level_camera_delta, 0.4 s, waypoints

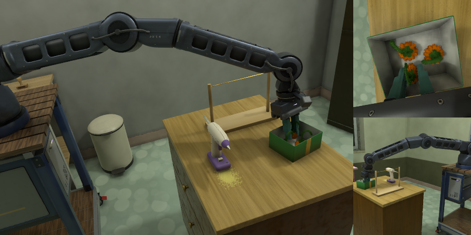R 305 552 752, 9 98 -18, -88 0 -47, 21. Camera 1308, -7 50 86, 99 13 0

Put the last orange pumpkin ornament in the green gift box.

R500515500499499499521
